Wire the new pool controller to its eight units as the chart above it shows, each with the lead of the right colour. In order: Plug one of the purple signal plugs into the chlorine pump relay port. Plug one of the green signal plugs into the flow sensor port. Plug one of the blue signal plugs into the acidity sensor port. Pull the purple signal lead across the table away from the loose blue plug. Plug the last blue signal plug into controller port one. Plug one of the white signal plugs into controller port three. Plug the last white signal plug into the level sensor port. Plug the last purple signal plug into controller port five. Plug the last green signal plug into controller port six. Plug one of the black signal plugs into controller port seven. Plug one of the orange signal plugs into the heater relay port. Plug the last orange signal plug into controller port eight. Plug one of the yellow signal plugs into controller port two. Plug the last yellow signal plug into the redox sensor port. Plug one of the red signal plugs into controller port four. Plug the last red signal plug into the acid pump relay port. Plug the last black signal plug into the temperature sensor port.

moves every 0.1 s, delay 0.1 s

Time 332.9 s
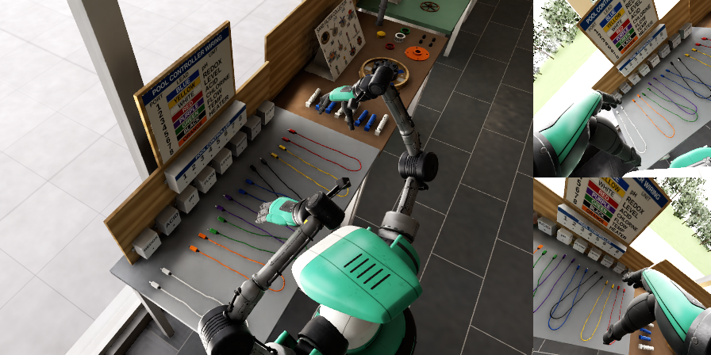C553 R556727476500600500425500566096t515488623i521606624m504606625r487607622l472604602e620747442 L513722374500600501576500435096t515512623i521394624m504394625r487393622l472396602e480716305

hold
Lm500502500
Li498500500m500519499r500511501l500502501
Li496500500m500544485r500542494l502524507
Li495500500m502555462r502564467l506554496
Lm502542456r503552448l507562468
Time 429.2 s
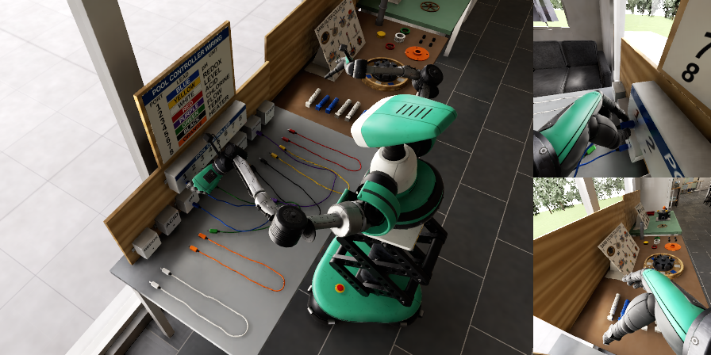C553 R573777605440571537553500585096t515488623i521606624m504606625r487607622l472604602e668771579 L432789459445577533551500586004t514467624i518441627m507455562r490457556l478458551e516754392

Lt501502499i499498499
Lt501506500i498493499m500501504r500502504l500501503
Lm500501506r500501503
Li499496500r500502507l501502506
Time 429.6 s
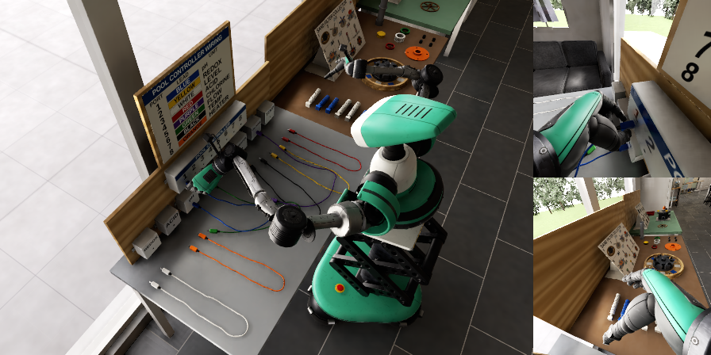C553 R573777605440571537553500585096t515488623i521606624m504606625r487607622l472604602e668771579 L432789459445577533551500586010t515471624i516436625m507456565r490458558l478459552e516754392

Lt499501500m500502505r500500504l500501503
Lm500502504r500500504l500500503
Lm499501504r500500502l500500502
Lr500500502
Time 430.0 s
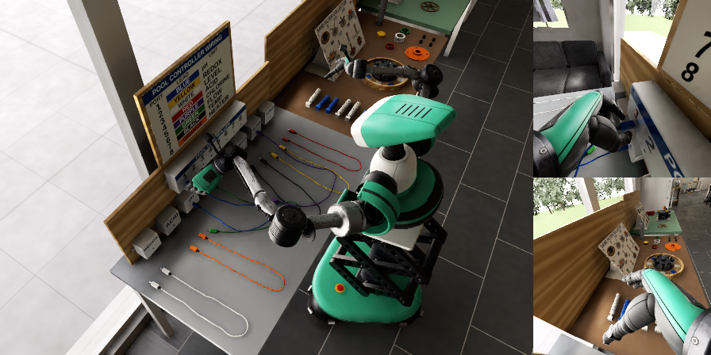C553 R573778605440571537553500585096t515488623i521606624m504606625r487607622l472604602e668771579 L432789459445577533551500586012t515473624i515434625m507458571r490458563l478460557e516754392

hold
L501499499m500499502r500501501l501500501
Lr500501501
L503496498
L506491497m500499501r500501501l500501501
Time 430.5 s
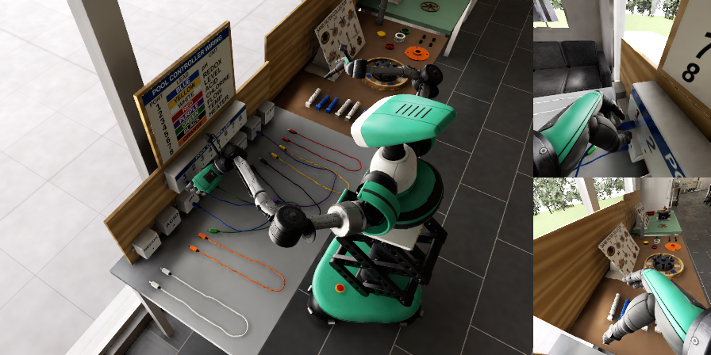C553 R573778605440571537553500585096t515488623i521606624m504606625r487607622l472604602e668771579 L432789458445577532551501586013t515473624i516434625m506457574r490459565l479460558e516754392

L514485492e507495488
L523481487r500500501e511495480
L530482479
L535488471
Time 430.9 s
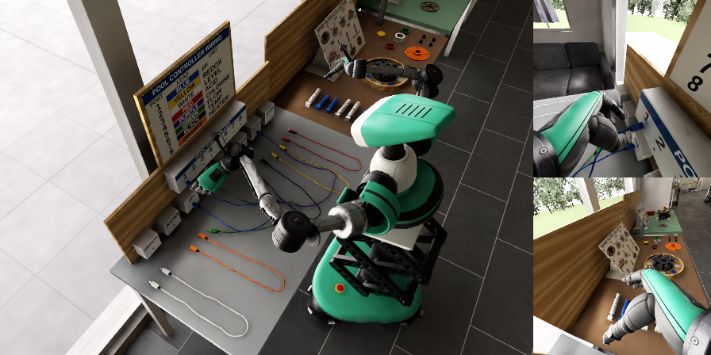C553 R573778605440571537553500585096t515488623i521606624m504606625r487607622l472604602e668770579 L439783454444576533551501586013t515473624i516434625m506456574r490460566l478461559e519752387

L532496463500501500500
L522502456
L509507451
L496509451501500500500
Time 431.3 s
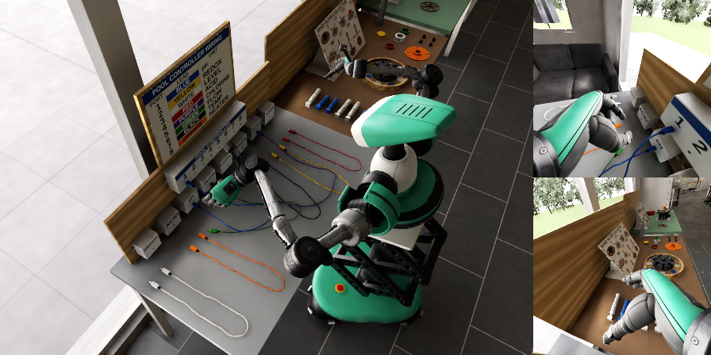C553 R573778605440571537553500585096t515488623i521606624m504606625r487607622l472604602e668770579 L450781437444576533552501586013t515473624i516434625m506456574r490460566l479461559e527760371

L485509453
L477509454
L473509456
L472509456501499500500
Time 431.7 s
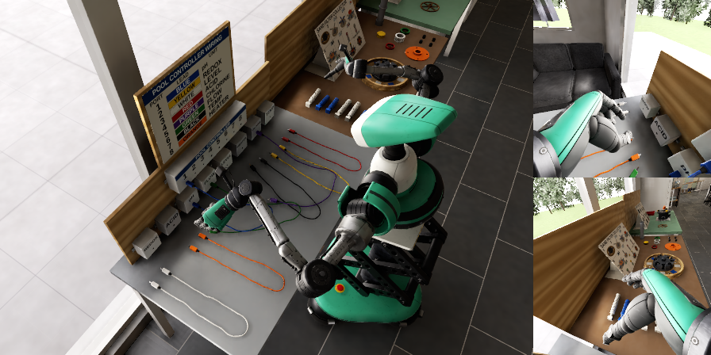C553 R573778605440571537553500585096t515488623i521606624m504606625r487607622l472604602e668770579 L443785417444576533552500586013t515473624i516434625m506456574r490460566l478461559e535773360

L471510457
L471513458501500501500
L471520464
L473531473
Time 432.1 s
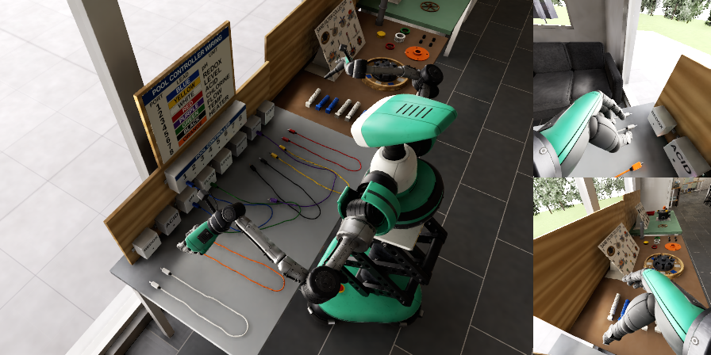C553 R573777605440571537553500585096t515488623i521606624m504606625r487607622l472604602e668770579 L431790398444576534551499586013t515473624i516434625m506456574r490460566l479461559e539778357

L476540485500499501500
L480546496
L484547504
L487545507
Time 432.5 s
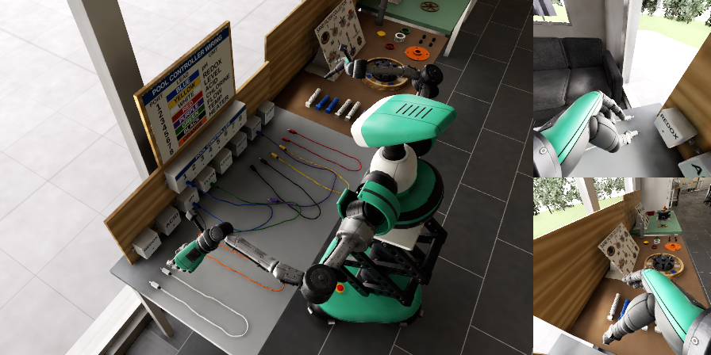C553 R573778605440571537553500585096t515488623i521606624m504606625r487607622l472604602e668770579 L421808393444575534551500586013t515473624i516434625m506456574r490460566l479461559e538778358

L490540507
L494533505500499500500
L498525503
L500517501
